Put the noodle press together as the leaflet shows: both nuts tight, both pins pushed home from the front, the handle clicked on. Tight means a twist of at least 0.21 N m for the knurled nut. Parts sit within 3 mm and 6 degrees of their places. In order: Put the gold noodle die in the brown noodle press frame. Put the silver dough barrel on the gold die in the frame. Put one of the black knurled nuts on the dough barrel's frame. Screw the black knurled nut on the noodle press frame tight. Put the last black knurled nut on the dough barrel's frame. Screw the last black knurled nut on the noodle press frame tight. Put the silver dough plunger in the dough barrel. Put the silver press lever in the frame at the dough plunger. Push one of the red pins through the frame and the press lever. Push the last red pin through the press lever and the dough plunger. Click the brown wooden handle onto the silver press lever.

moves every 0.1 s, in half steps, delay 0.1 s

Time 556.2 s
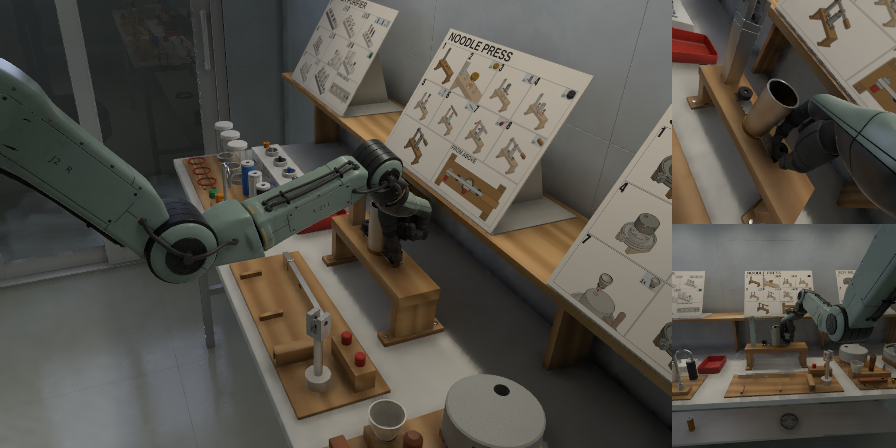C529 R534651493500600500561499579002t506540649i534570650m508553584r486550575e446606424

Rt513508498i493493497
Rt512509497i493492497
Rt511510497i494491497
Rt510511497
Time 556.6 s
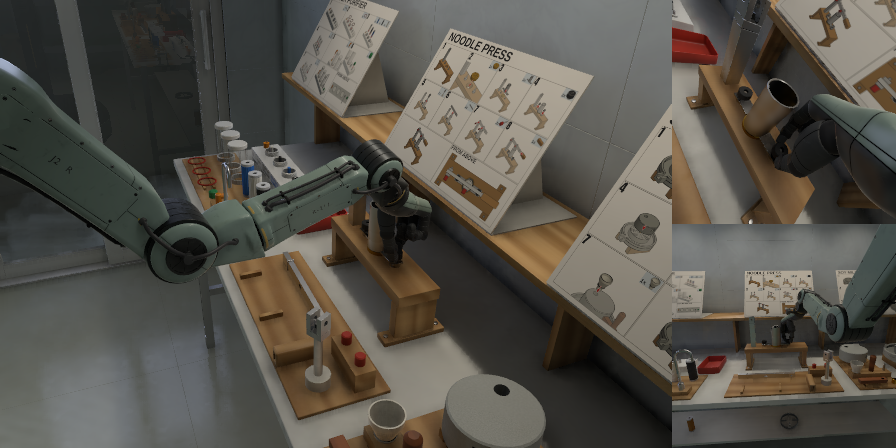C529 R534651493500600500561499579008t515536649i525575651m508553584r486550575e446606424

Rt504499499i497501499
Rt502496499i499504499
Rt501495499i500505499
Rt496497500i503503500
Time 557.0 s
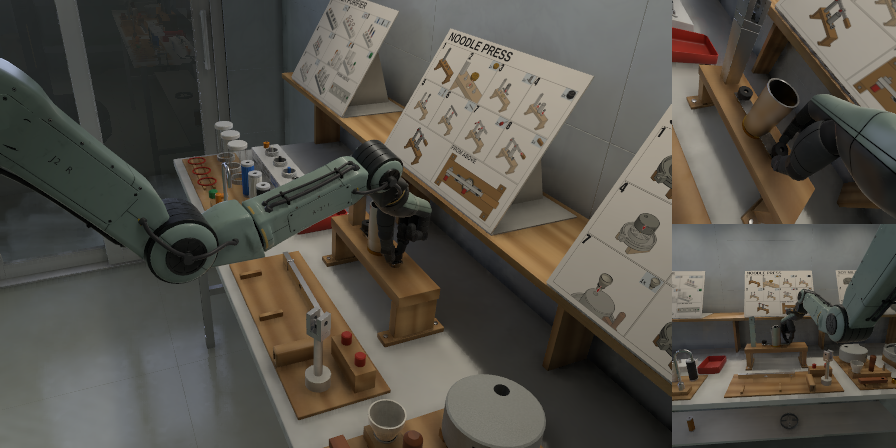C529 R534651493500600500561499579013t519534649i521578650m508553584r486550575e446606423

Rt490501500i510499500
Rt484506500i514494500
Rt485509500i514491500
Rt492509500i508492500
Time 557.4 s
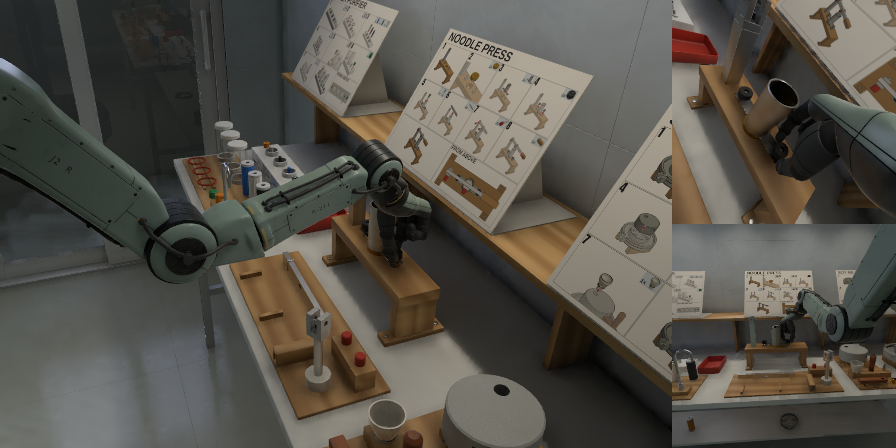C529 R534651493500600500561500579011t507535649i533577650m508553584r486550575e446606424

R500500500t501510500i500491499
Rt508512499i494489497
Rt509511499i493489497
Rt510506500i495493498
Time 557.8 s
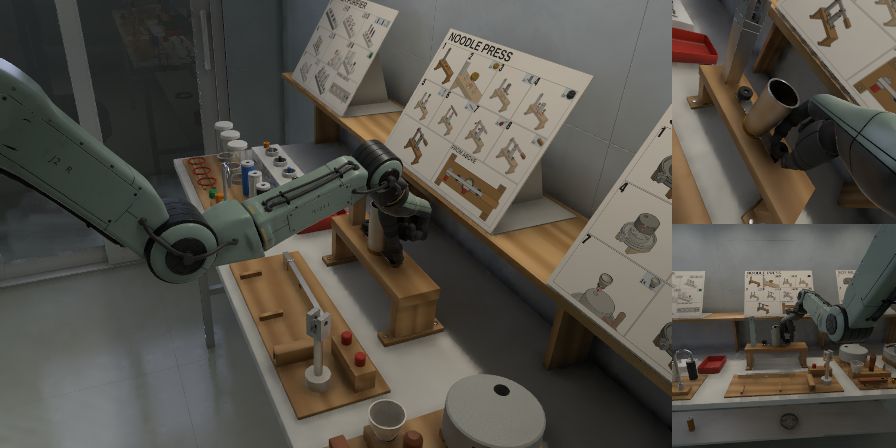C529 R534651493500600500561500579000t504543649i536568650m508553584r486550575e446606424

Rt510505500i495494498
Rt512505499i495494497
Rt512506498i494494497
Rt513507498i494493497
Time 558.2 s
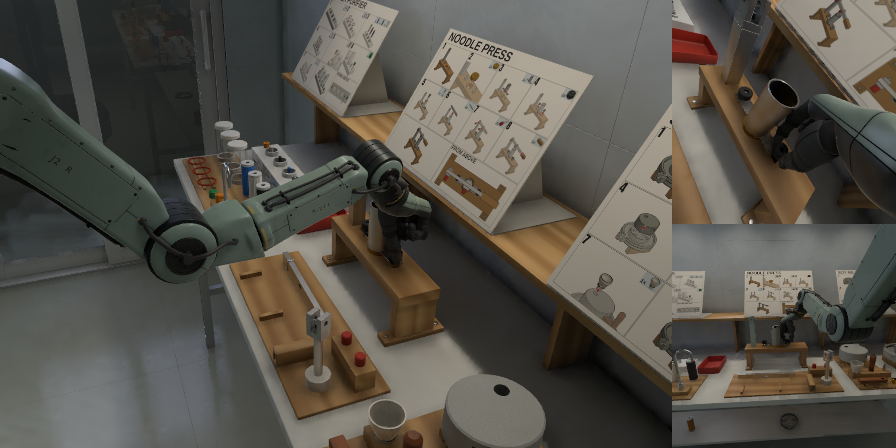C529 R534651494500600500561499579003t507540649i533571650m508553584r486550575e446606424

Rt513508497i493492497
Rt513509497i494491497
Rt512511497i495490497
Ri497490497
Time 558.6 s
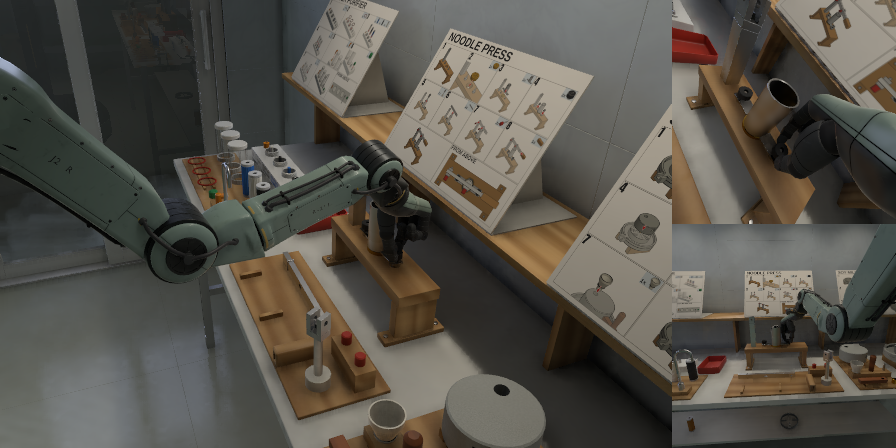C529 R534651494500600501561499579009t515536649i524575651m508553584r486550575e446606424

Rt503498500i497503500
Rt502496499i499505499
Rt499496499i501504499
Rt493498500i508501500
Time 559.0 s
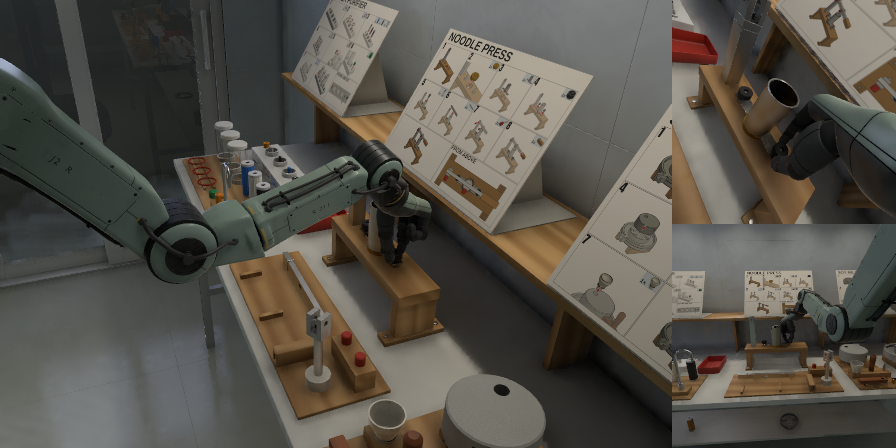C529 R534651493500600500561499579014t519533649i521579650m508553584r486550575e446606423

Rt486503500i513497500
Rt483508500i515492500
Rt488510500i510491500
Rt498510500i503491499
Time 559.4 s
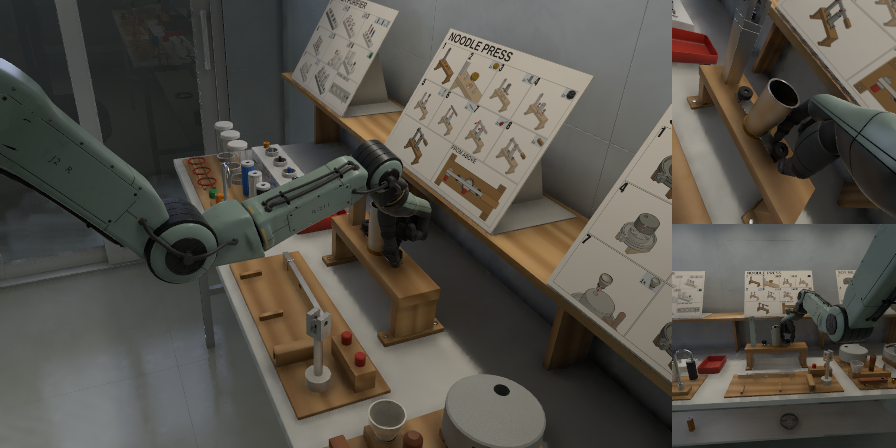C529 R534651493500600500561500579009t504536649i536575650m508553584r486550575e446606424

Rt507511499i496489498
Rt510512499i493488497
Rt510507500i494492498
Rt510506500
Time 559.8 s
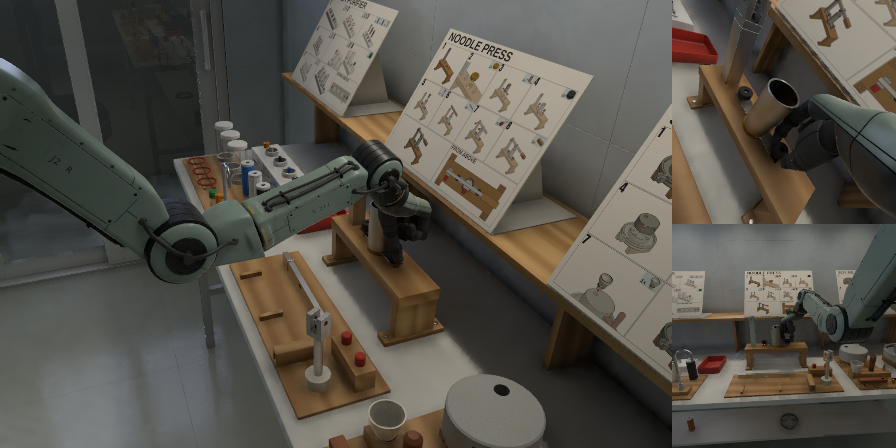C529 R534651493500600500561499579000t504543649i536569650m508553584r486550575e446606424

Rt511506499i495493497
Rt512506498i494493496
Rt513507498i493493497
Rt514508497i493493496
